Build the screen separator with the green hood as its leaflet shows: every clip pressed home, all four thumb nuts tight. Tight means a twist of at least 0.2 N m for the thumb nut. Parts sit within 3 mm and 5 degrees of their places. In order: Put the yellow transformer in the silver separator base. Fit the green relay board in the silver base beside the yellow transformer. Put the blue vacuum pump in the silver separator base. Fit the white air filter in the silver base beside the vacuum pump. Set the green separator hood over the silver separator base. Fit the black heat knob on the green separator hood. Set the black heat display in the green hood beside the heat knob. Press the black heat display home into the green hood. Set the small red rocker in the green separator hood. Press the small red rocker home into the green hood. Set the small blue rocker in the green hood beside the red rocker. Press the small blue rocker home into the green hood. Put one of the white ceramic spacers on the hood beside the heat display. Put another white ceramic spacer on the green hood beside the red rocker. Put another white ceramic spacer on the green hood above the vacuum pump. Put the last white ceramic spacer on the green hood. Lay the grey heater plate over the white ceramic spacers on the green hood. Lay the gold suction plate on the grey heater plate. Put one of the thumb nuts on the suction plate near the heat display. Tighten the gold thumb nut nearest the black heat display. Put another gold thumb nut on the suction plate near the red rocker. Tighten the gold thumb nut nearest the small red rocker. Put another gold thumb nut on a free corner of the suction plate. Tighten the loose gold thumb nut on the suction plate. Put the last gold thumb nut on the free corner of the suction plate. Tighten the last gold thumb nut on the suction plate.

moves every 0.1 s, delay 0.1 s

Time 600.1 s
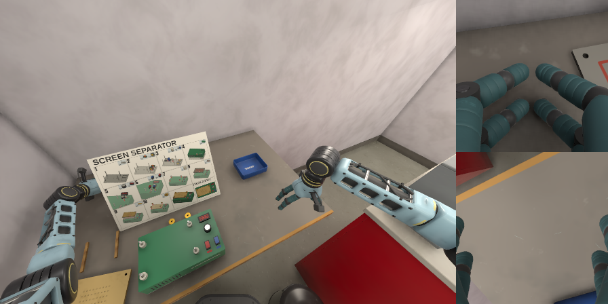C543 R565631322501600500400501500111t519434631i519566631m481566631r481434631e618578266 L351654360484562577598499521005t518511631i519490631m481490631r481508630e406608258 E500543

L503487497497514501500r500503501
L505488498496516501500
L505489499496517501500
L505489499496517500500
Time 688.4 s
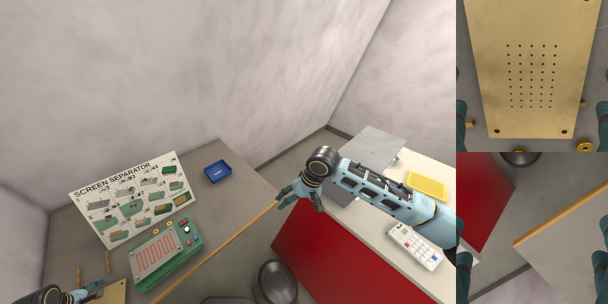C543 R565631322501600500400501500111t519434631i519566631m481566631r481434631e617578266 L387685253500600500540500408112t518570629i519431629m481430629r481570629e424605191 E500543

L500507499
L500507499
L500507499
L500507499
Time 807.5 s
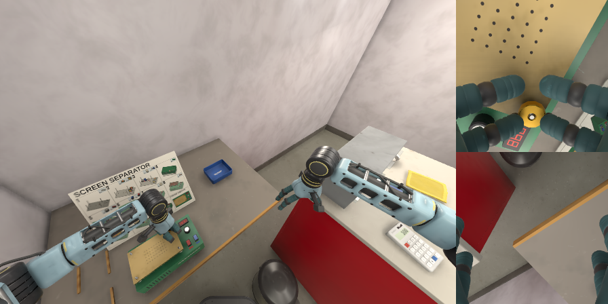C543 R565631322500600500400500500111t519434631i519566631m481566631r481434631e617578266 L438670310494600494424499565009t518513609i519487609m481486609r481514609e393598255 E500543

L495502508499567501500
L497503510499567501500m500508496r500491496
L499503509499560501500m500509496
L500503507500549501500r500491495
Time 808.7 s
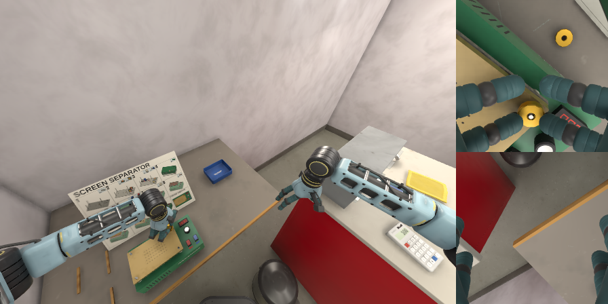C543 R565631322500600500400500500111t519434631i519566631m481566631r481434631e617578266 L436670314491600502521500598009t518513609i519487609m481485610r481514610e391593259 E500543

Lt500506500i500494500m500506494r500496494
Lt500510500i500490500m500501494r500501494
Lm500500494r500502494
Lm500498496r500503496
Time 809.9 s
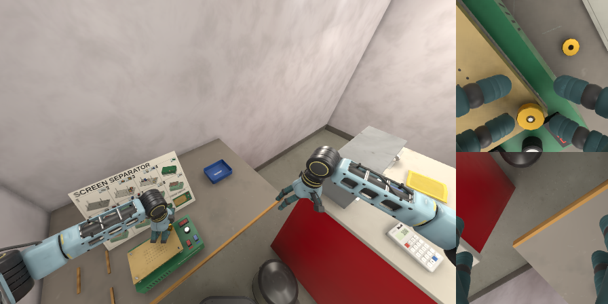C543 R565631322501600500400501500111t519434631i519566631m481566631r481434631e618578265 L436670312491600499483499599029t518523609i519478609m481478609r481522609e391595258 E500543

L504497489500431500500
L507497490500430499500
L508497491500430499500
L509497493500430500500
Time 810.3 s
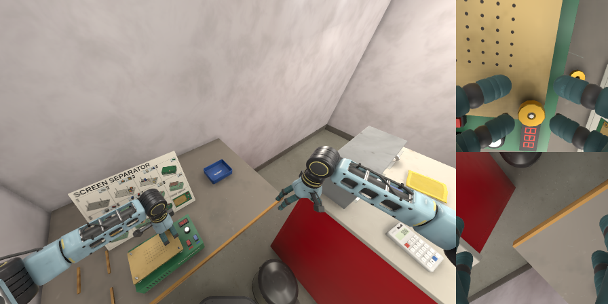C543 R565631322501600500400501500111t519434631i519566631m481566631r481434631e617578265 L438670309494600494425500566029t518523609i519478609m481478609r481522609e393597256 E500543

L511497495500430500500
L512497498500429500500
L512497500500429500500
L511497502500429499500
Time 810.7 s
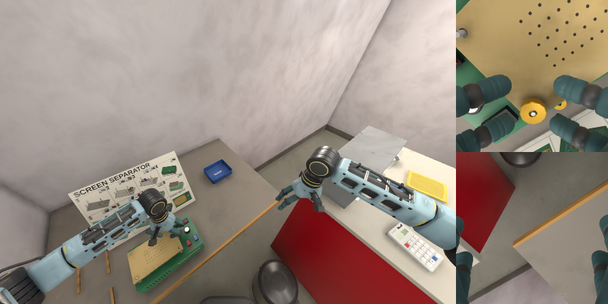C543 R565631322501600500400501500111t519434631i519566631m481566631r481434631e617578266 L442669309501600491401500483029t518523609i519478609m481478609r481522609e396603252 E500543

L510497503500430499500
L508497505500430499500e517518486
L507497507500430500500
L505497509500429500500
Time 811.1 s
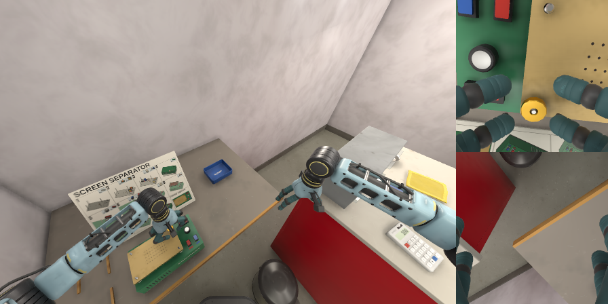C543 R565631322501600500400501500111t519434631i519566631m481566631r481434631e617578266 L445668311508600495442500418029t518523609i519478609m481478609r481522609e401608247 E500543

L503497509500429500500
L500497510500429500500
L499497510501430500500
L497497510501430500500
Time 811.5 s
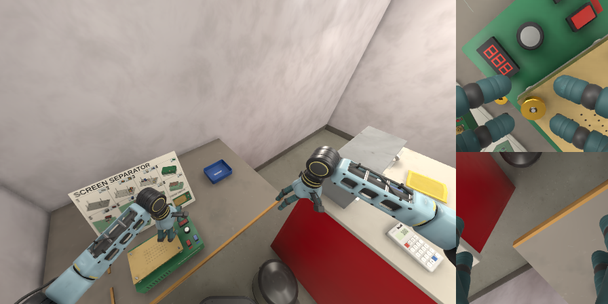C543 R565631322501600500400501500111t519434631i519566631m481566631r481434631e617578266 L445667314510600501508500400029t518523609i519478609m481478609r481522609e406613244 E500543

L495497509501430500500
L493497508500429500500
L491497506500429500500
L490497505500429501500
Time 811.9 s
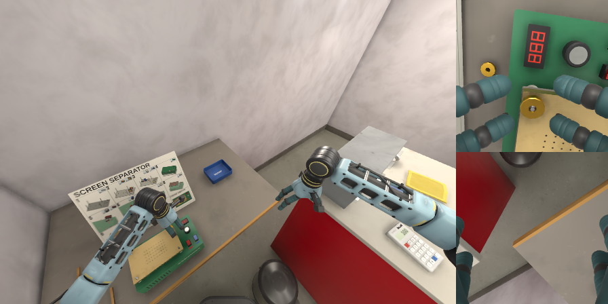C543 R565631322501600500400501500111t519434631i519566631m481566631r481434631e617578266 L443666317506600508583499444029t518523609i519478609m481478609r481522609e418619240 E500543

L490497503500430501500
L489496501500430501500
L489496498501432501500
L491497497501440501500
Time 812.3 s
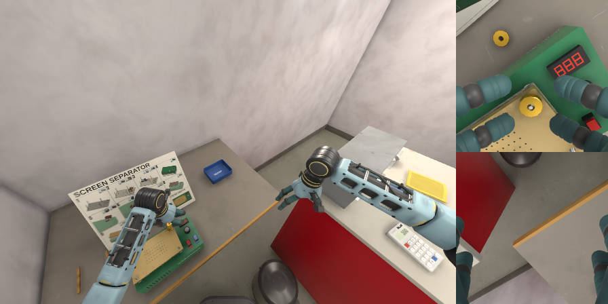C543 R565631322501600500400501500111t519434631i519566631m481566631r481434631e617578266 L440665318499600509598499519029t518523609i519478609m481478609r481522609e431623238 E500543

L493498496500453501500
L496498497500470501500e516502501
hold
hold
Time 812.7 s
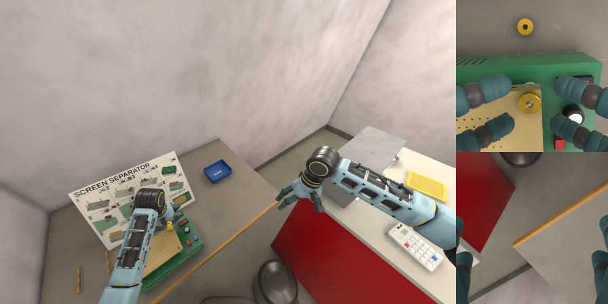C543 R565631322500600500400500500111t519434631i519566631m481566631r481434631e617578266 L438664317495600508582499558029t518523609i519478609m481478609r481522609e438624238 E500543

hold
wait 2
Lt500501503i500498503m500498503r500502503
Lt500511513i500489513m500489513r500511513
Lt500525520i500473521m500473521r500527521
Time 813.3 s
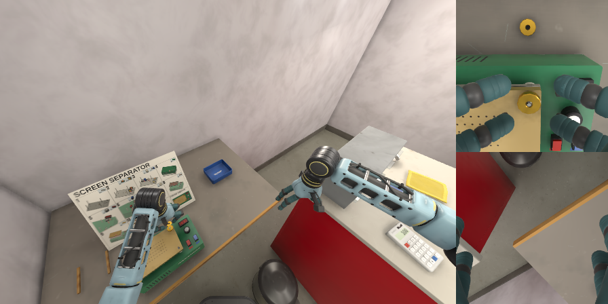C543 R565631322500600500400500500111t519434631i519566631m481566631r481434631e617578266 L438664317494600508581500559031t518524611i519477610m481477611r481524610e438624238 E500543

Lt500537518i500465519m500465519r500535519
Lt500531510i500468511m500468511r500532511
Lt500518502i500482503m500481503r500518503
Lt500507500i500489500m500489500r500511500
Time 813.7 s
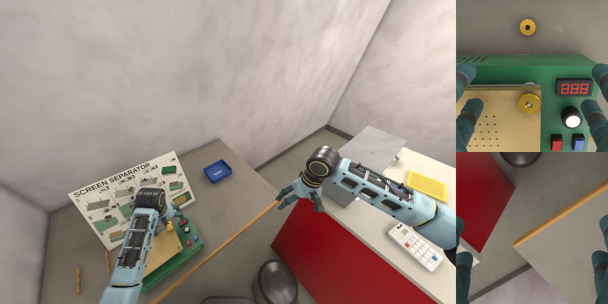C543 R565631322500600500400500500111t519434631i519566631m481566631r481434631e617578266 L438664317494600508581500559109t519564632i519439632m481439632r481561632e438624238 E500543

Lt500502499m500495499
Lr500503500
Lt500488500i500511500m500511500r500488500
Lt500488500r500488500
Lt500489500i500511500m500511500r500489500
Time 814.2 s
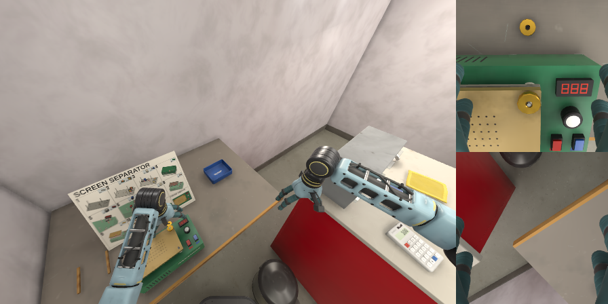C543 R565631322500600500400500500111t519434631i519566631m481566631r481434631e617578266 L438664317494600508581500559104t519559632i519439632m481439632r481561632e438624238 E500543

Lt500490499i500510499m500510499r500490499
Lt500489499i500510499m500510499r500490499
Lt500488500i500510500m500511500r500489500
Lt500487500i500511500m500512500r500489500
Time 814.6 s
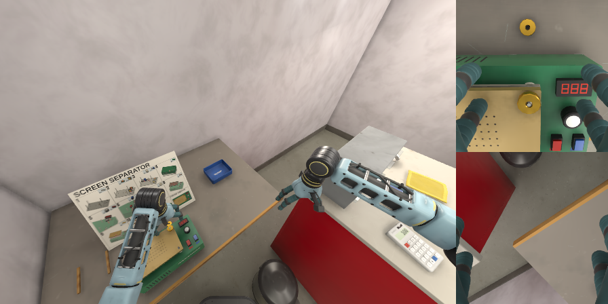C543 R565631322500600500400500500111t519434631i519566631m481566631r481434631e617578266 L438664317494600508581500559081t519547631i519450631m481451631r481549631e438624238 E500543

Lt500487500i500512500m500512500r500488500
Lt500488500i500511500m500512500r500488500
Lt500489500i500511500m500512500r500488500
Lt500495500i500512500m500512500r500488500
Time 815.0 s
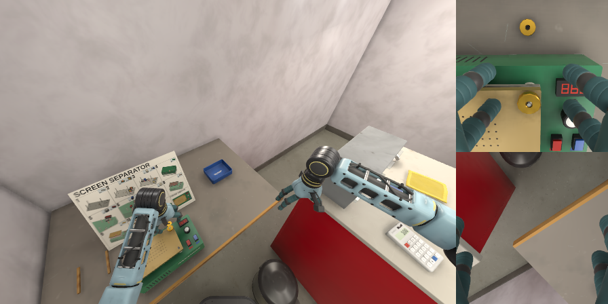C543 R565631322500600500400500500111t519434631i519566631m481566631r481434631e617578266 L438664317494600508581500559053t519532631i519463631m481464631r481536631e438624238 E500543

Lt500496500i500506500m500505500r500495500
Li500506500m500505500r500495500
Lt500497500i500504499m500504499r500496499
Lt500494499i500509498m500510498r500491498
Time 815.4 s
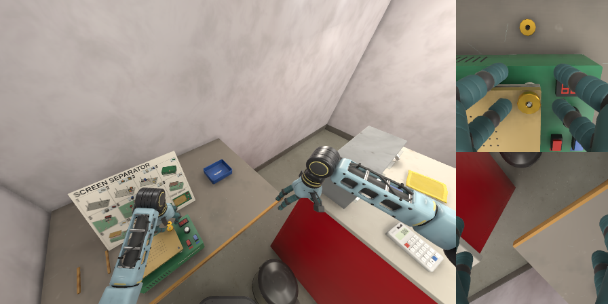C543 R565631322500600500400500500111t519434631i519566631m481566631r481434631e617578266 L438664317494600508581500559036t519525631i519473631m481474631r481527631e438624238 E500543

Lt500499500i500502500m500501500r500499500
Lt500501500
hold
hold
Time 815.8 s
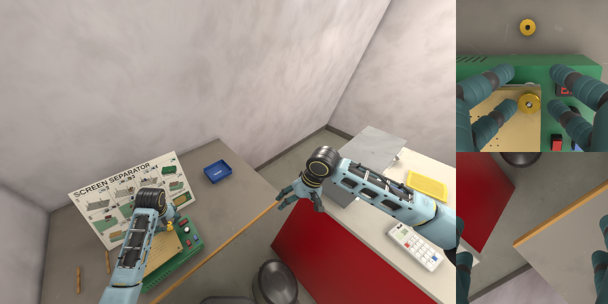C543 R565631322500600500400500500111t519434631i519566631m481566631r481434631e617578266 L438664317494600508581500559031t519524631i519476631m481476631r481524631e438624238 E500543

hold
L499501498
hold
L499502498
L499503498
L500503498
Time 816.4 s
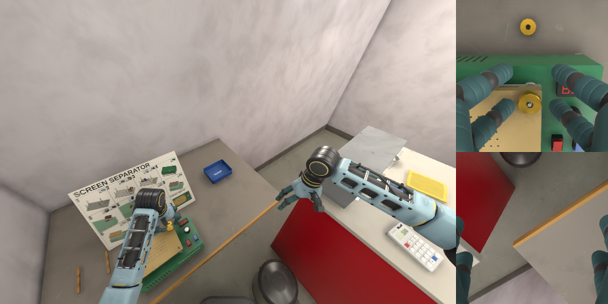C543 R565631322500600500400500500111t519434631i519566631m481566631r481434631e617578266 L438665317494600508581500559032t519524631i519476631m481476631r481524631e438624237 E500543

L500503498
hold
hold
hold
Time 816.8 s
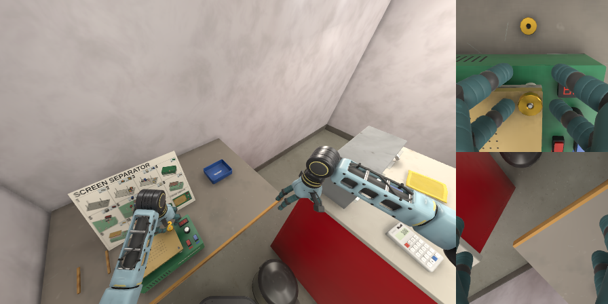C543 R565631322500600500400500500111t519434631i519566631m481566631r481434631e617578266 L438666316494600508581500559032t519524631i519476631m481476631r481524631e438624237 E500543

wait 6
L499501498
L499502498
L499503498
hold
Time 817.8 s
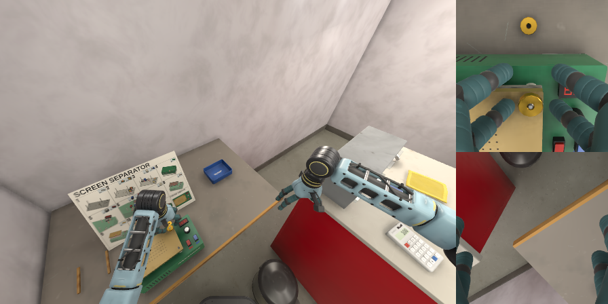C543 R565631322500600500400500500111t519434631i519566631m481566631r481434631e617578266 L438666316494600508581500559032t519524631i519476631m481476631r481524631e438624237 E500543

L499502498
L499502499
hold
L499503499
hold
hold
L500503499
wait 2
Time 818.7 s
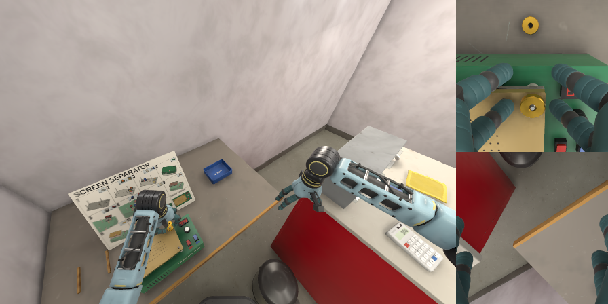C543 R565631322500600500400500500111t519434631i519566631m481566631r481434631e617578266 L438667316494600507581501559032t519524631i519476631m481475631r481524631e438624237 E500543

L500501499t500490501i500511500m500510501r500489500
L500500499t500489501m500511501
L500500499t500495500i500506500m500511500r500494500
Lt500496500i500504500m500506500r500495500
Lt500496499i500504499m500503499r500495499
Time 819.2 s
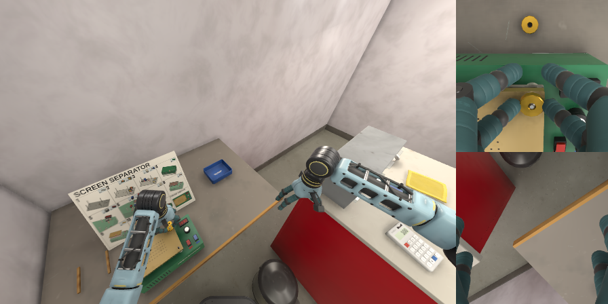C543 R565631322500600500400500500111t519434631i519566631m481566631r481434631e617578266 L438666316494600507581500559014t519515632i519485631m481483631r481518632e438624237 E500543

Lt500492498i500509497m500507497r500490497
Lt500499500i500501500m500503500r500496499
Lm500503500
Lr500498500
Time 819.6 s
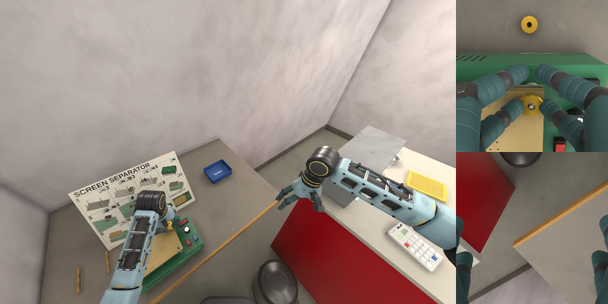C543 R565631322500600500400500500111t519434631i519566631m481566631r481434631e617578266 L438667316494600508581500559004t519510630i519490630m481485631r481515631e438624237 E500543

hold
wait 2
Lm500504500r500497499
hold
Lm500504500r500496499
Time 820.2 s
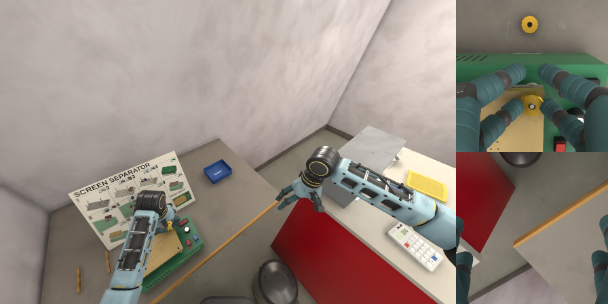C543 R565631322500600500400500500111t519434631i519566631m481566631r481434631e617578266 L438666316494600508581500559009t519513631i519487631m481485632r481515632e438624237 E500543

Lm500505499
Lr500495499
L500501500501505500500
L501501501501511500500m500505499
L502501501500520500500m500506499r500494498
L503501501500527500500
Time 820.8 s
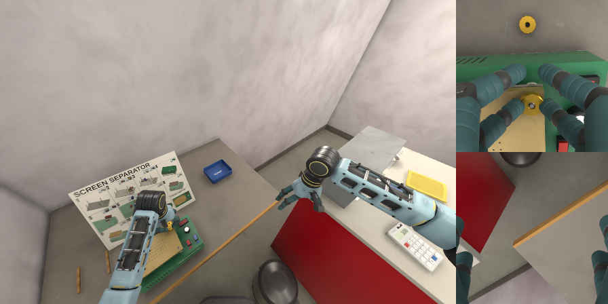C543 R565631322500600500400500500111t519434631i519566631m481566631r481434631e617578266 L438666316495600508585500553009t519513631i519487631m481485632r481515632e437624237 E500543

L504501502500532500500
L504501502501535500500m500506498r500494497
L504502502501536499500r500493497e476496502
L504502502501536499500m500507498r500493497
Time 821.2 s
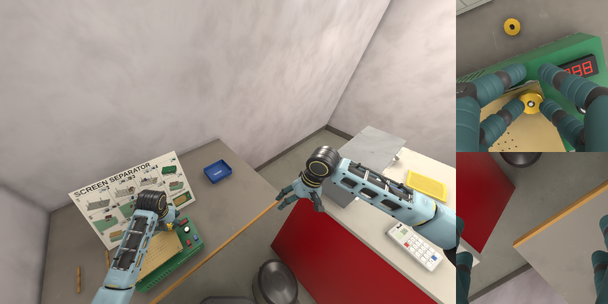C543 R565631322500600500400500500111t519434631i519566631m481566631r481434631e617578267 L440666317498600509599501516009t519513631i519487631m481486632r481514631e431623238 E500543

L504502502501531499500m500507498
L503501503501525500500r500493498
L502501504501517500500m500507498
Lr500492498
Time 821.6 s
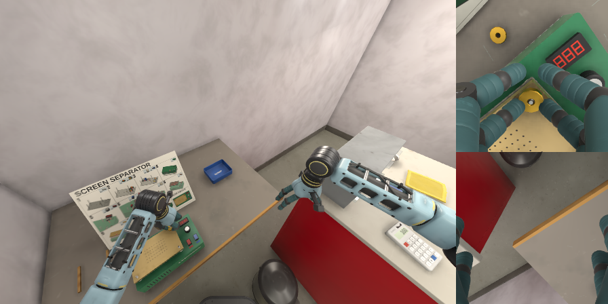C543 R565631322500600500400500500111t519434631i519566631m481566631r481434631e617579267 L441667317501600509599501489009t519513631i519487631m481486631r481515631e426622239 E500543

L501502503
hold
Lm500506499r500495499
Lr500496499
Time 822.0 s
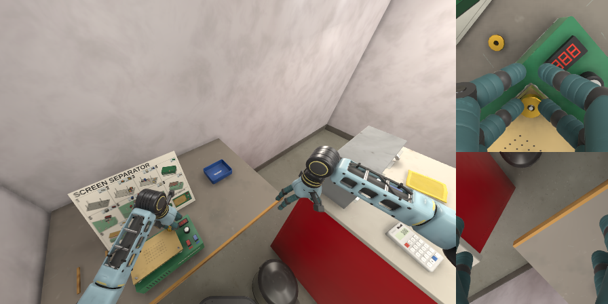C543 R565631322500600500400500500111t519434631i519566631m481566631r481434631e617578266 L441666317501600509599501483009t519513631i519487631m481485632r481513631e425621238 E500543

L500501498500502499500t500494500i500505500m500503499r500499500
L500501498500505499500m500502499
L500500498500508499500t500494500i500505500m500501499r500499500
L501499498500510500500t500496500i500505500
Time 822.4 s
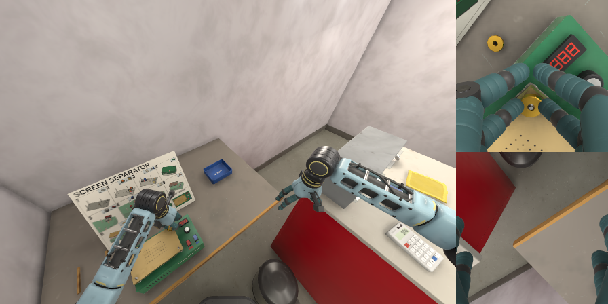C543 R565631322500600500400500500111t519434631i519566631m481566631r481434631e617578266 L441666317502600509598500479000t519507631i519491631m481484632r481514632e424621238 E500543

L501499498500510500500t500497498i500504498m500506498r500494498
L500499498t500490494i500515492m500518493r500483492
Lt500483489i500526483m500530484r500471483
Lt500478485i500533475m500538475r500463475
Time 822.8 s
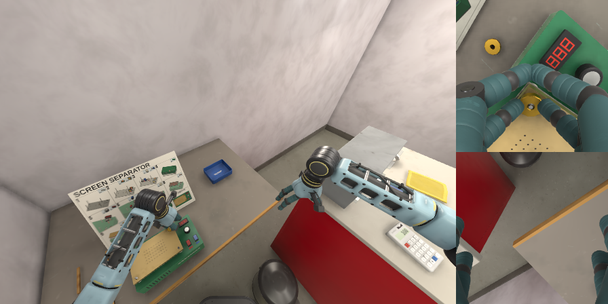C543 R565631322500600500400500500111t519434631i519566631m481566631r481434631e617578266 L442666317503600509596500471000t519504630i519495630m481486631r481513631e423621238 E500543

Lt500480487i500531477m500533478r500467478
Lt500480487i500531476m500534477r500466477
Lt500480487i500532476m500535477
hold
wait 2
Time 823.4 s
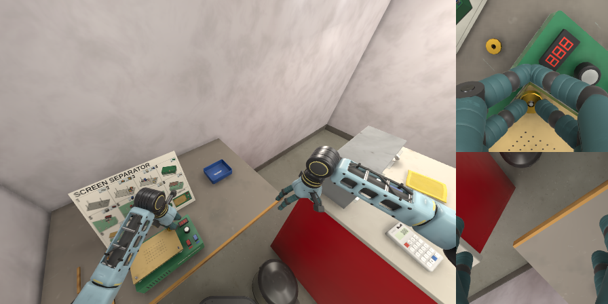C543 R565631322500600500400500500111t519434631i519566631m481566631r481434631e617578266 L441665317503600509596500471000t519503629i519495630m481488630r481511630e422621239 E500543

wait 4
L499504499501503500500
L500504499501505500500
L500504499500507500500
L500504499500507500500
hold
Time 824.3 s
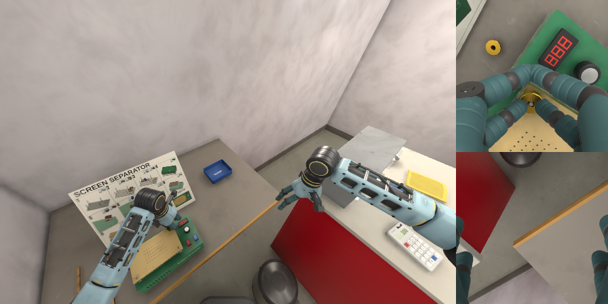C543 R565631322500600500400500500111t519434631i519566631m481566631r481434631e617578266 L442665317503600509594501466000t519503629i519495630m481488630r481511630e422621239 E500543

hold
hold
hold
hold
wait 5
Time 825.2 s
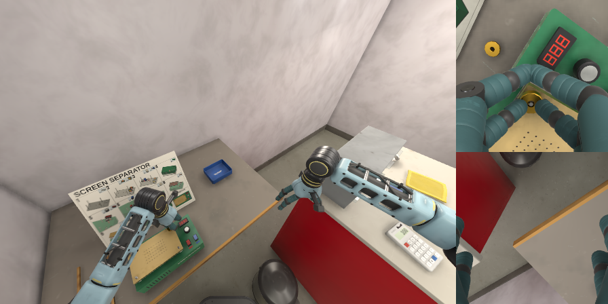C543 R565631322500600500400500500111t519434631i519566631m481566631r481434631e617578266 L442665317503600509593500464000t519503629i519495630m481488630r481511630e421620239 E500543

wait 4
L499500500500500500500
hold
hold
hold
L499500499500500500500
hold
hold
Lr500465476
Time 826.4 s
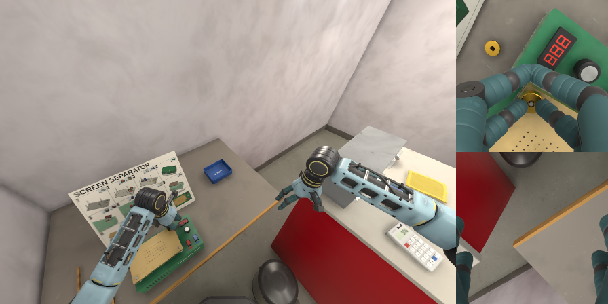C543 R565631322500600500400500500111t519434631i519566631m481566631r481434631e617578266 L442665317503600508594500465000t519503629i519495630m481488630r481511630e422620239 E500543

Lm500534477r500466477
Lt500489493i500522485m500526485r500475485
Lt500509500i500498497m500504496r500497496
Lt500522502i500478501m500485500r500516500
Lt500524502i500475502m500481501r500520501
Lt500519502m500480502r500521502
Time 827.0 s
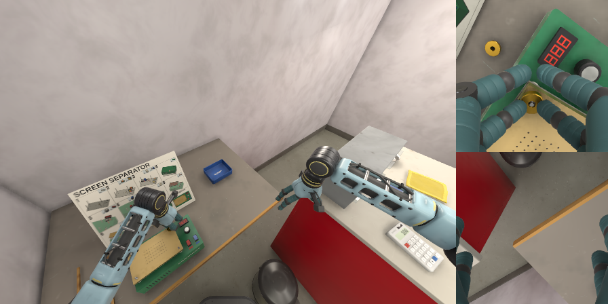C543 R565631322500600500400500500111t519434631i519566631m481566631r481434631e617578266 L442665317503600508594500465014t519517630i519486629m481484629r481516629e422620239 E500543

Lm500490501r500511501
Lr500504500
Lt500501500r500500501
Lr500499500
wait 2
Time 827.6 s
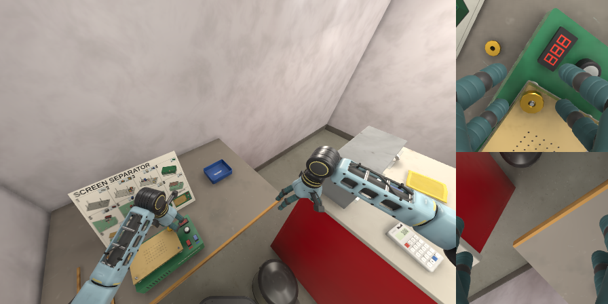C543 R565631322500600500400500500111t519434631i519566631m481566631r481434631e617578266 L442665317503600508594500465043t519530631i519471631m481470631r481530631e422620239 E500543

L500498499501501500500
L500497498501501499500
L500494499501497499500
L499491499501491499500
L499492499500491500500
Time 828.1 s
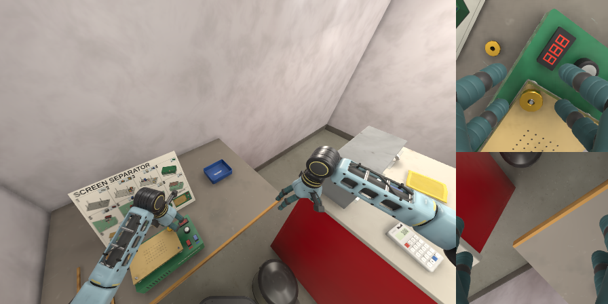C543 R565631322500600500400500500111t519434631i519566631m481566631r481434631e617578266 L442663317503600509594500467043t519530631i519471631m481470631r481530631e422621238 E500543

L499495499500494500500
hold
hold
hold
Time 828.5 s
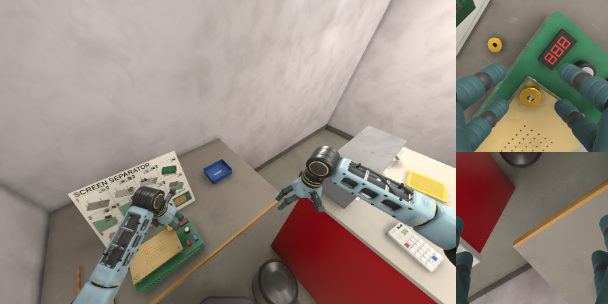C543 R565631322500600500400500500111t519434631i519566631m481566631r481434631e617578266 L442662317503600509596500472043t519530631i519471631m481470631r481530631e423621238 E500543

L495500502501494500500
L491500506501488500500
L487499508502483500500
L486499509502481500500
L486499509502480500500
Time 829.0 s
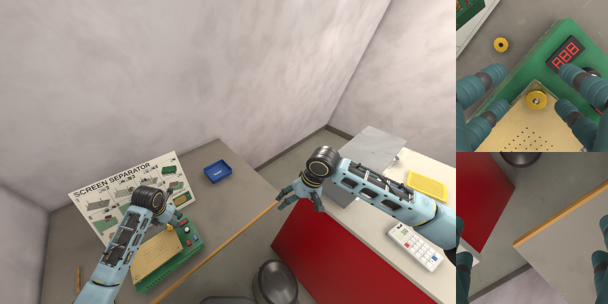C543 R565631322500600500400500500111t519434631i519566631m481566631r481434631e617578266 L439662319502599511599500485043t519530631i519471631m481470631r481530631e425621239 E500543

L486499509502480500500
L486499509502480500500
L486500509502480500500
L487499509502480500500
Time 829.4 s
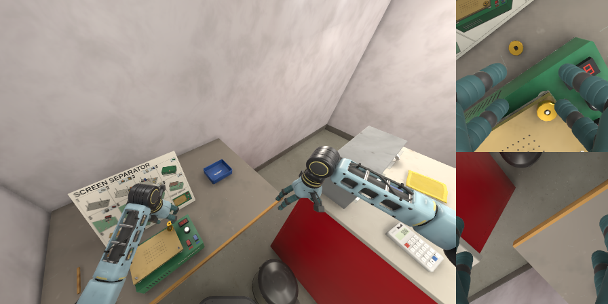C543 R565631322500600500400500500111t519434631i519566631m481566631r481434631e617578266 L435662322499599513600500507043t519530631i519471631m481470631r481530631e427622241 E500543

L487499509502480501500
L488503509502480501500
L489506510502480501500
L490509511502480501500
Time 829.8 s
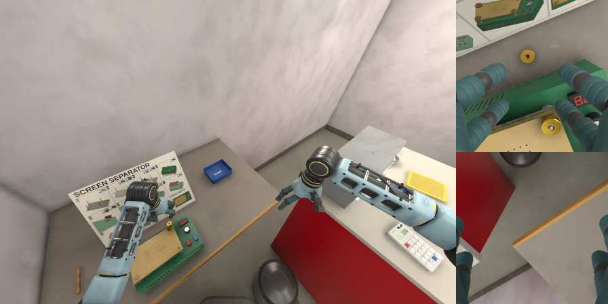C543 R565631322501600500400501500111t519434631i519566631m481566631r481434631e617578266 L430663325496599514596500530043t519530631i519471631m481470631r481530631e430622243 E500543

L491509511502480501500
L491510511502479501500e507499511
L492510511502480501500
L494507508501486501500
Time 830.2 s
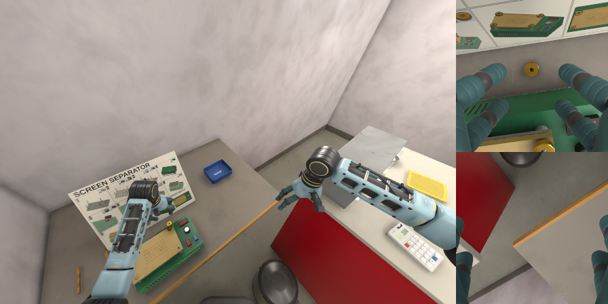C543 R565631322501600500400501500111t519434631i519566631m481566631r481434631e617578266 L428665329492599514588500548043t519530631i519471631m481470631r481530631e433622246 E500543

hold
hold
L500500499501499500500
hold
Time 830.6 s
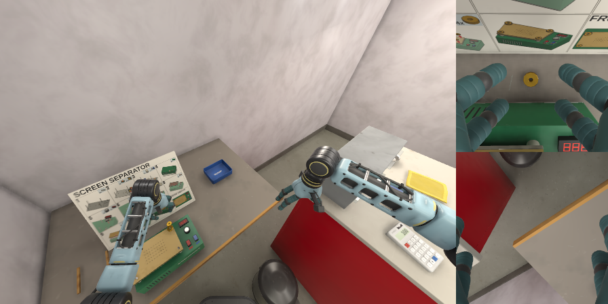C543 R565631322500600500400500500111t519434631i519566631m481566631r481434631e617578265 L426667331490599514581500559043t519530631i519471631m481470631r481530631e434622248 E500543

hold
L499499499
Lt500502501i500497501m500498501r500502501
Lt500510502i500489502m500489502r500511502
Lt500522502i500476502m500477502r500523502
